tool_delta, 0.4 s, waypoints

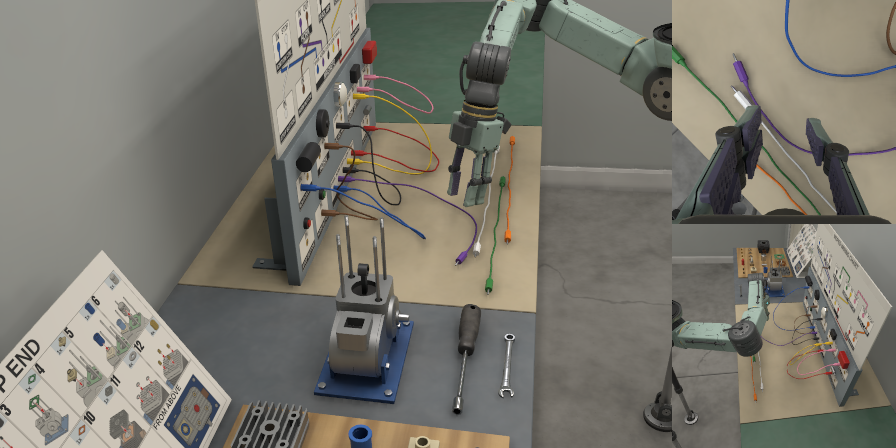R 187 714 1274, -19 97 -13, -59 0 81, 44. Base. Camera 812, -4 52 86, 100 8 0

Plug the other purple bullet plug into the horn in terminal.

R546444535505474458500 B500500500
